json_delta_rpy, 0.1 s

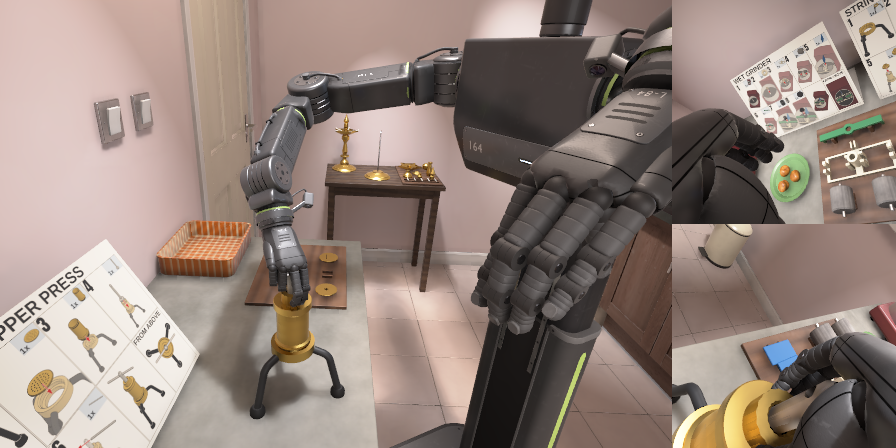R 478 -75 214, 1 -3 -100, -2 100 -3, 34, tips 11 18 104, 20 64 105, 5 64 105, -8 34 54, -18 33 49. L 453 344 473, 0 0 -100, -100 0 0, 81, tips 13 10 103, 18 -89 104, 3 -90 105, -11 -90 102, -24 -88 86. Base. Camera 669 478 599, -40 -82 -40, -91 42 4

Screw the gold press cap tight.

{"right": {"position": {"x": -0.8, "y": 1.0, "z": 0.0}, "rotation": {"roll": 0.2, "pitch": 0.0, "yaw": -8.0}, "grip": 0.22, "little": {"little_x": 0.4, "little_y": 0.0, "little_z": -1.2}}, "left": {"position": {"x": 0.1, "y": 0.3, "z": -0.1}}}
